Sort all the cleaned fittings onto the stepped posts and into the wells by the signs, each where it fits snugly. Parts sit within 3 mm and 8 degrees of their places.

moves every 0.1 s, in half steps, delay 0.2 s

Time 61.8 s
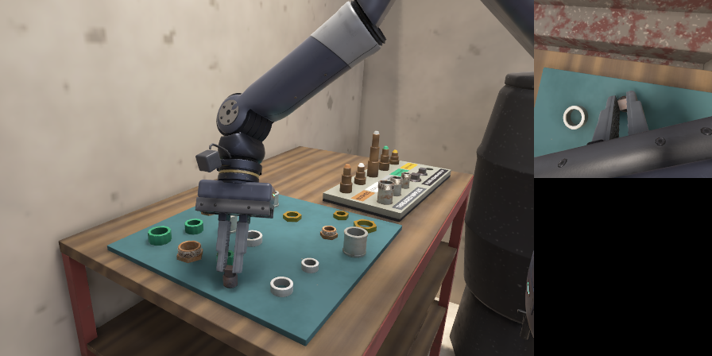C519 R486577374491586450402501518012e549468382

R532450532501514502500
R551450553500524500500
R565462569500530500500
R571474576500534500500
R574482579500534500500
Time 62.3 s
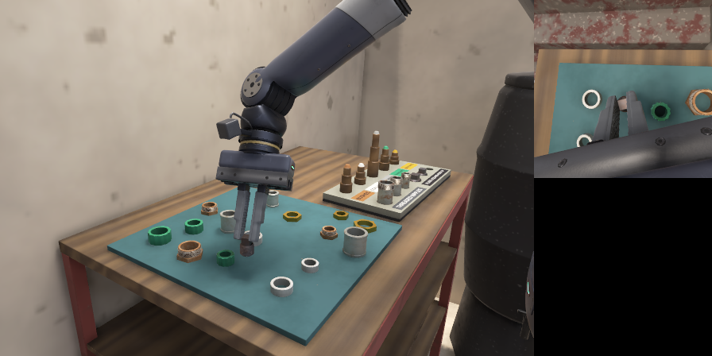C519 R493566382484586452405500531012e557459384

R574488577500534500500
R574492577500534500500
R574490579500536500500
R574490579501534497500
R574492577501534497500
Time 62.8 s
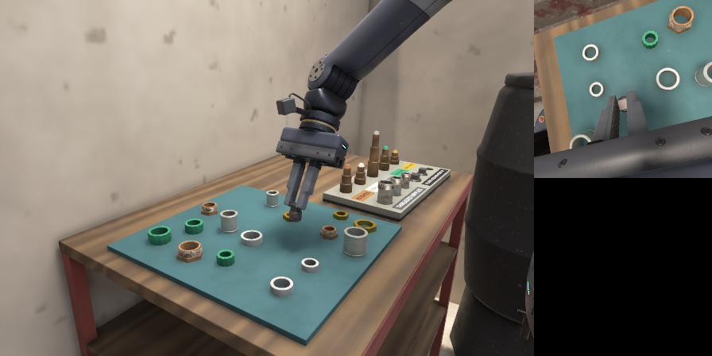C519 R515562406468586461423500563012e577448393

R574492579500534500500
R572492577500534500500
R572492579500534500500
R575492581500536500500
R574492579502534499500
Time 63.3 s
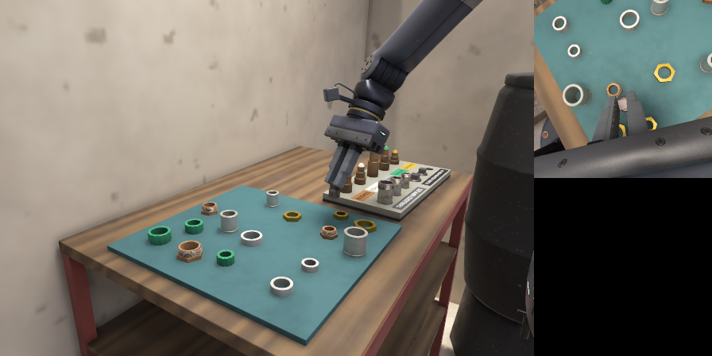C519 R533561425458586472444500583012e588445398

R574492579501534497500
R574492577499534498500
R574492579500534500500
R575492581502536499500
R575490581502536499500
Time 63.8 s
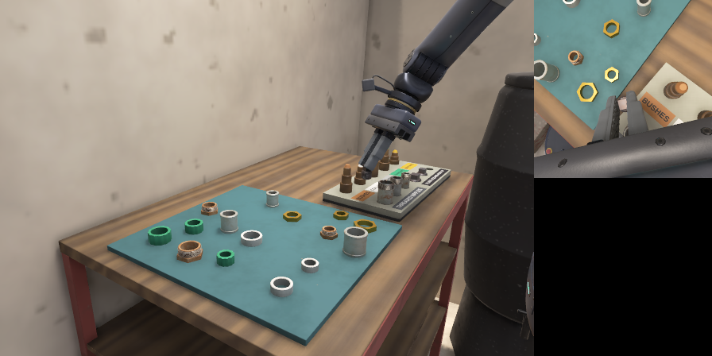C519 R554559447451586486474501597012e601443404

R575492581500536500500
R574492579500534500500
R576492578500534500500
R574492579502534499500
R578494582501536497500
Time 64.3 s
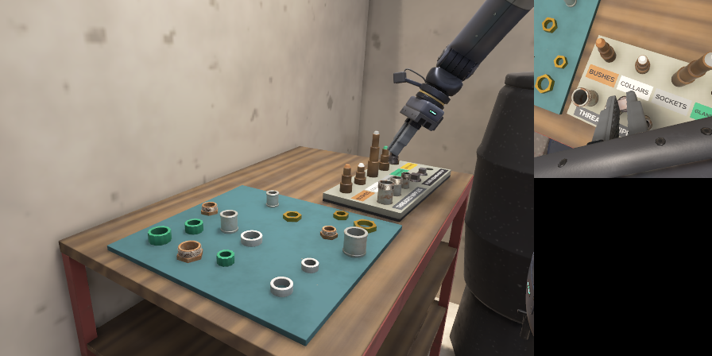C519 R574556469449586503507501600012e612445409

R577494580499536498500
R576498576500534500500
R579504579502536499500
R576512576502534499500
R571522574502532499500
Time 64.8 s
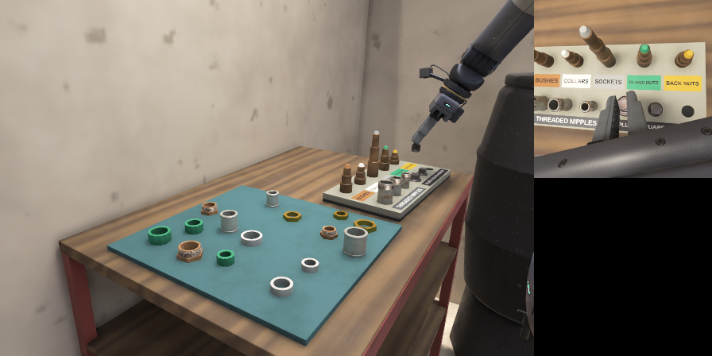C519 R596556491454586519540501592012e621449415

R561542564502528499500
R550556551500524500500
R530554528500514500500
R511542509
R502522499
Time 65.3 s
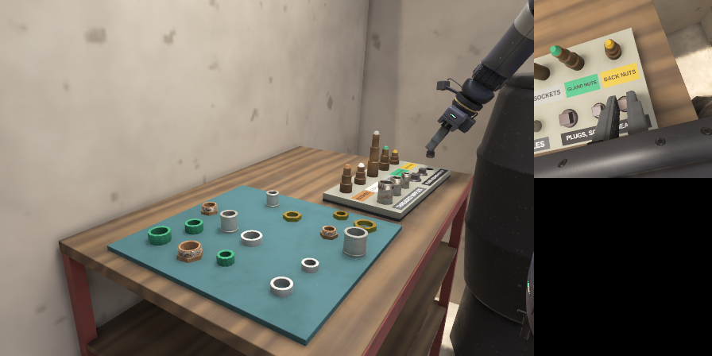C519 R613566509460586531562501578012e628460426

hold
hold
hold
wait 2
R497500497
R496500495
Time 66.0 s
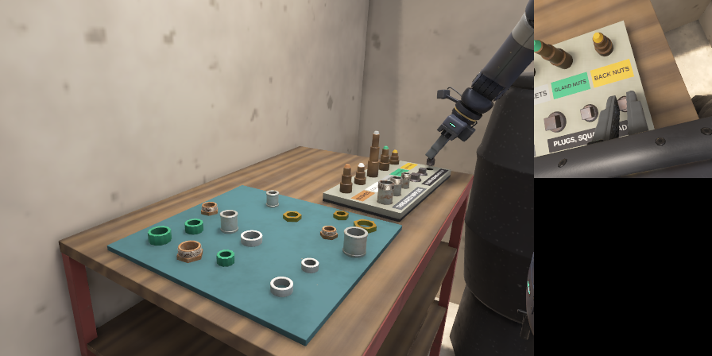C519 R613570509461586531563500578012e629463428

R497498497500502500500
hold
R499498498
hold
hold
R502502499502498499500
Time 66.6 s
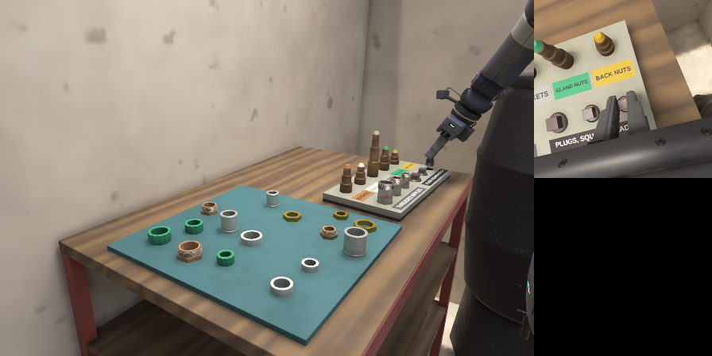C519 R613571509461586532564500577012e628463428

R502506499
R501512497
R501518497
R499520498
R499518498
R499522498
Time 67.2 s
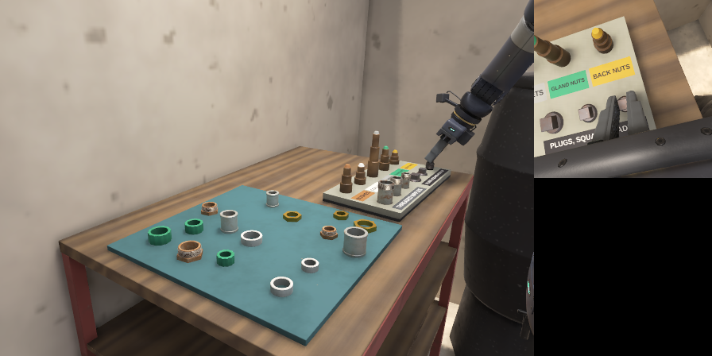C519 R613574509461586532563500578012e629464430

R499526498
R499530496
R499528496
R499528496
R499524496
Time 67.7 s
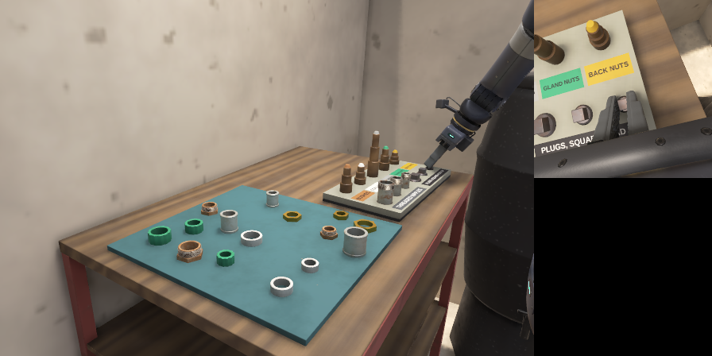C519 R613577509460586533563499578012e629466431

R499512496
R499504496
hold
R499502496
hold
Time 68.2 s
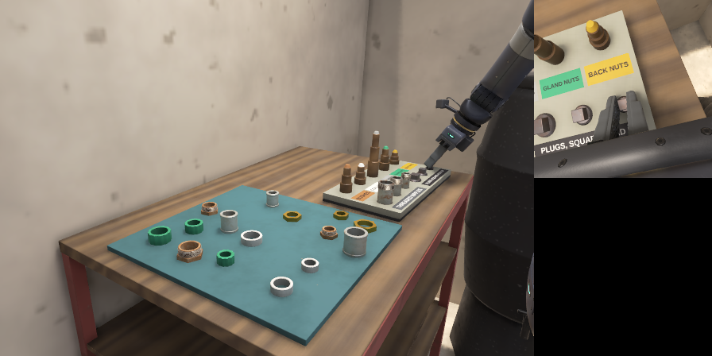C519 R613577509461586533563499578012e629466431

hold
R499502496498500501540
R499502496498500501540
R499500498500500500537
hold
hold
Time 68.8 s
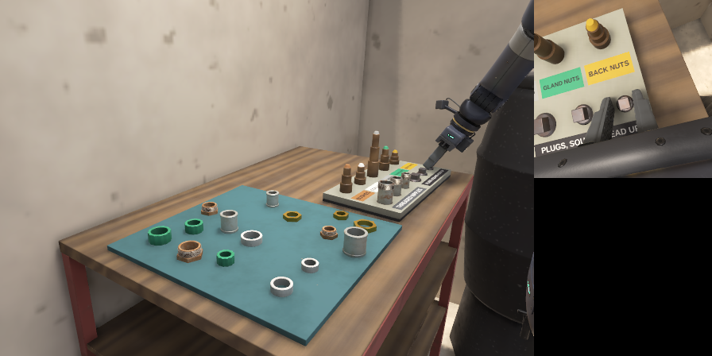C519 R613577509460586532563500578031e629467431

hold
hold
hold
R499492498
R499472496
R489450491500498500500
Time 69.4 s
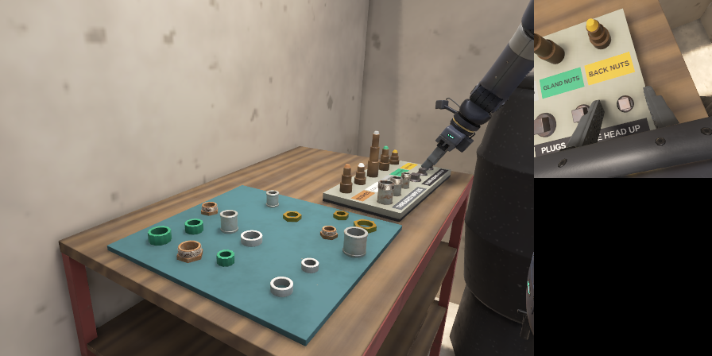C519 R613577509460586532563500578055e629466431

R469434476500494500500
R449430460500488500500
R432444447500484500500
R421462438498480501500
R415476433498480501500
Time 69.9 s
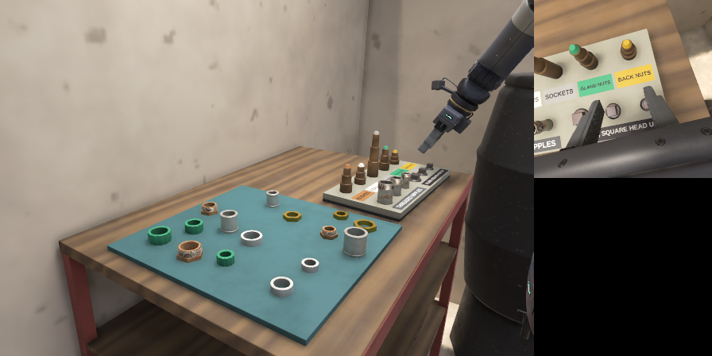C519 R605563503459586530558500581055e626457424

R415484433500480500500
R413490434500478500500
R413496434500478500500
R415500433498480501500
R414502429498480501500
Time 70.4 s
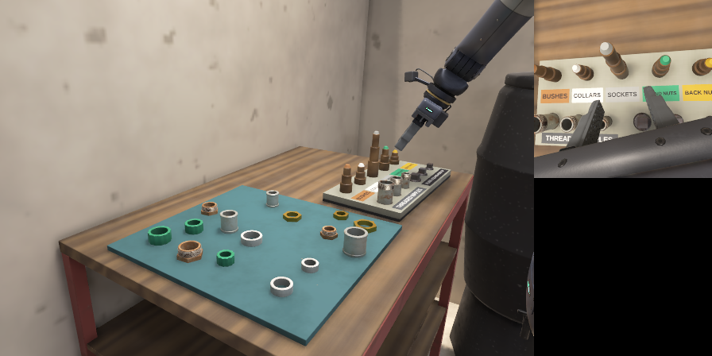C519 R579558483454586520539500592055e613447412

R414502431500478500500
R415504433500478500500
R412504432498480501500
R415504433501480502500
R414504431501478502500
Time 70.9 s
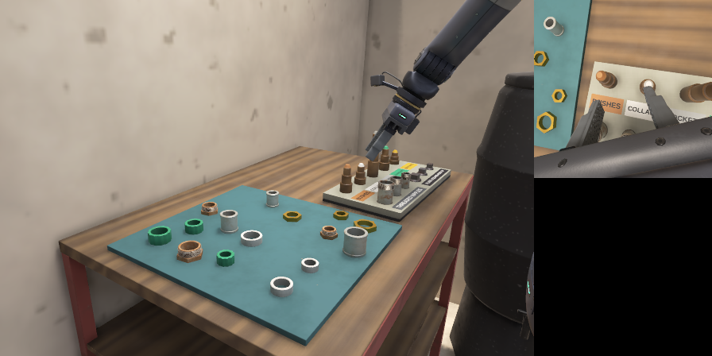C519 R555559465451587510521500598055e603445406

R414502431500478500500
R417502433498480501500
R414504431498480501500
R417504435500480500500
R415504433501478502500
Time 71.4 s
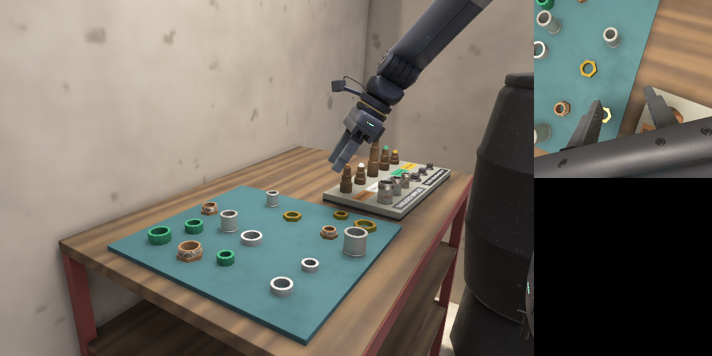C519 R533560448450587501503501600055e593444402

R414504431501478502500
R414504431500480500500
R417502433500480500500
R417504435498480501500
R417504433498480501500
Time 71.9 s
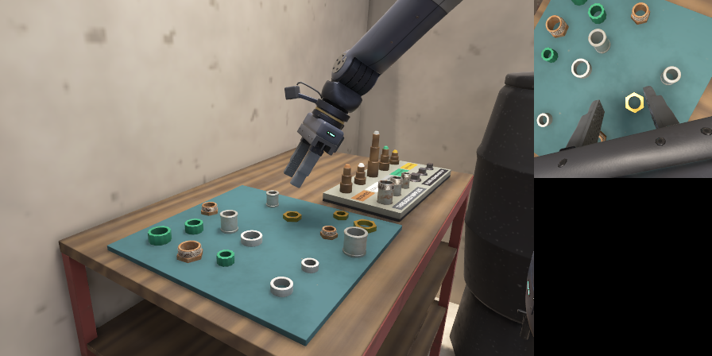C519 R509561429451587492483500599055e581447396

R416504431501478502500
R417502435501478502500
R417504433498480501500
R417508433498480501500
R419516434501480502500
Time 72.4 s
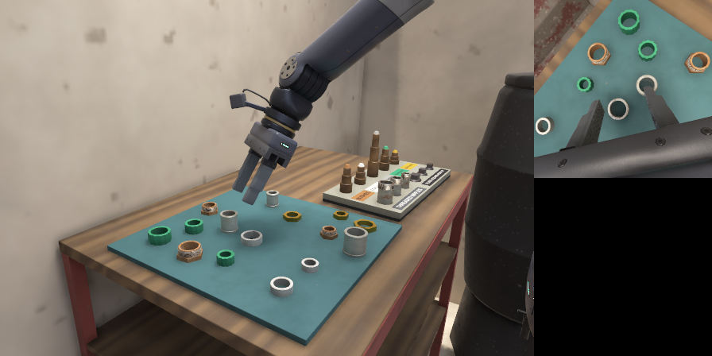C519 R486563411454587482464500593055e567453390

R426528442501482502500
R440536452501484502500
R468538473
R488530489
R499514498498500501500
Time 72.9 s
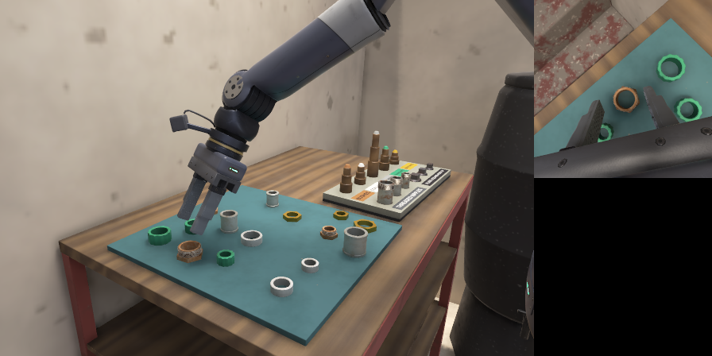C519 R466570396457587475449500586055e553465385

hold
hold
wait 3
R505498503
hold
R505496503
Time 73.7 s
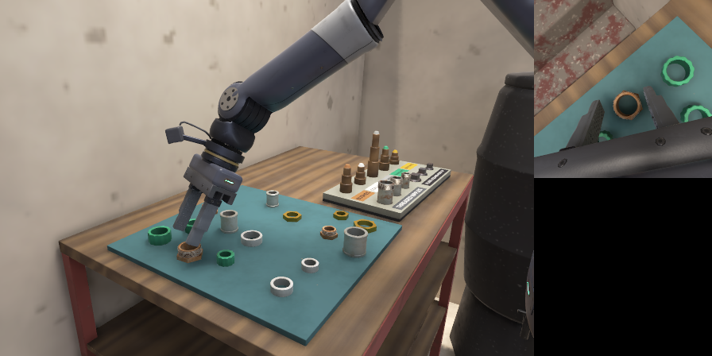C519 R465573395457587474449501586055e551468386

hold
hold
R502516499500498500500
R502534499
R502538499
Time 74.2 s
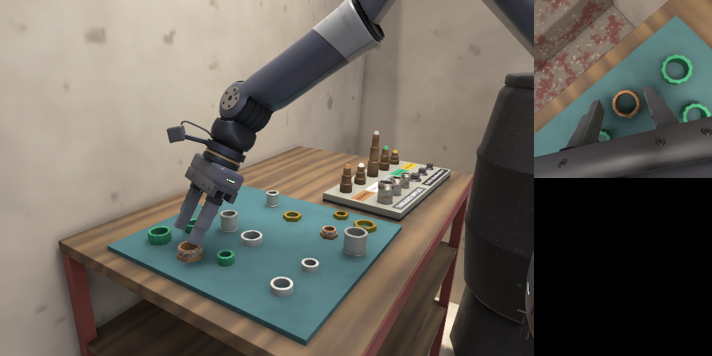C519 R466573395457587474449501586055e551468386

R502528499501500502500
R502516499
hold
hold
R503498501500500500460
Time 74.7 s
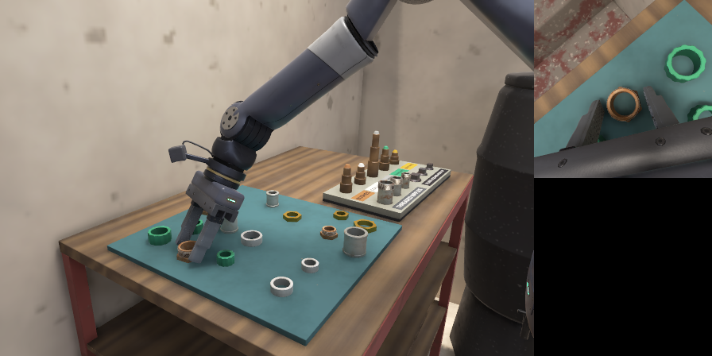C519 R466581395457586474448500585055e548473387

R503498501500500500460
R502498499500500500460
R502498499500500500460
R502498499500500500490
R503498501500500500490
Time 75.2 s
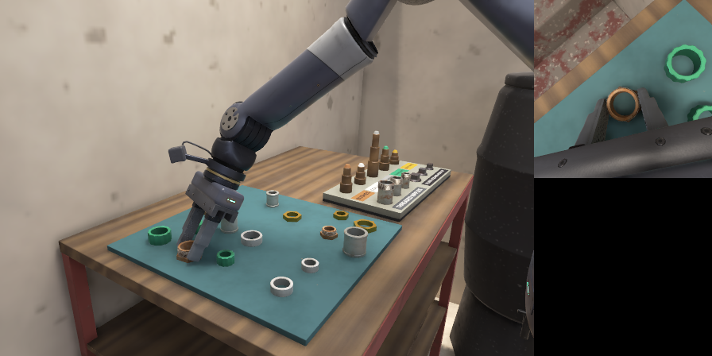C519 R466581395457587474448500585040e548473387

R503494501500500500490
R508478504
R513458508501504502500
R532448527501514502500
R554446548500524500500
R571450561500530500500
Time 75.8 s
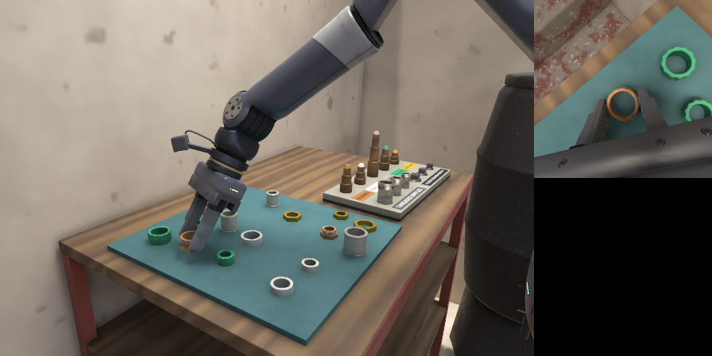C519 R468576397456586475450500587039e550470387

R576462565500534500500
R580472570500536500500
R580478570500536500500
R583478572499536498500
R583478572499536498500
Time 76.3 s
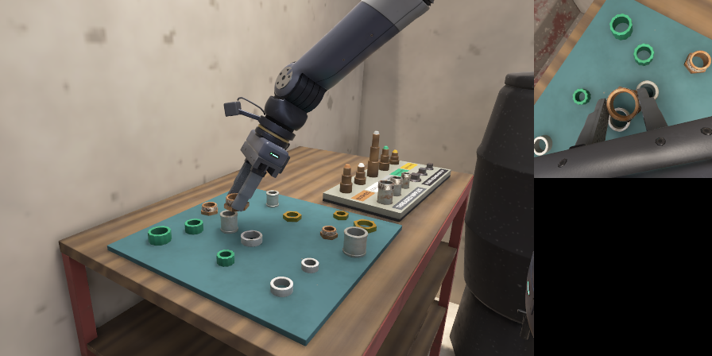C519 R487565414450586489479500598039e565455390

R583480572502536499500
R582480570502536499500
R585480571500536500500
R585480571500536500500
R583480572500536500500
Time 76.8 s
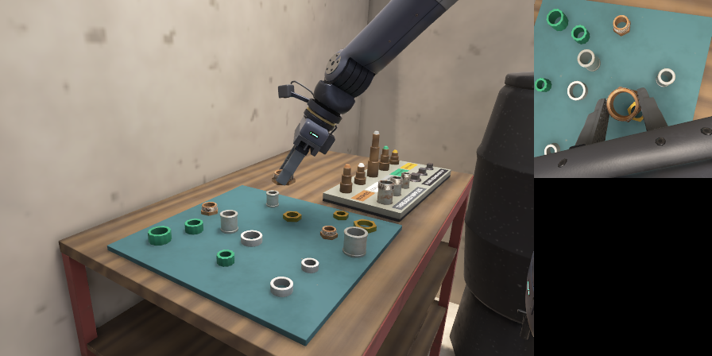C519 R509560434450586506513500599039e579446393

R580480570500536500500
R582482570500536500500
R585484571502536499500
R583494567501534497500
R573502560499532498500
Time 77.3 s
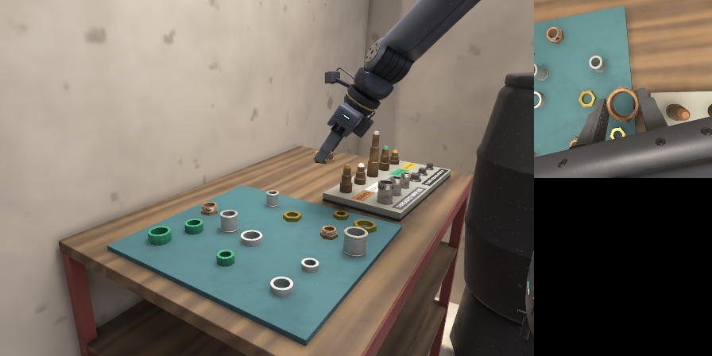C519 R532555453454586523546501589039e591442395

R550516543500522500500
R526526523500512500500
R511518507
hold
hold
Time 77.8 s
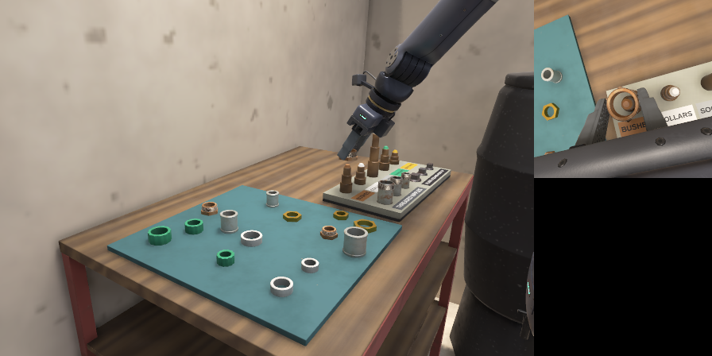C519 R546558465461586531563501577039e596442400

hold
hold
hold
R499500498
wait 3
R501500497
R501506497503500501500
R499524498
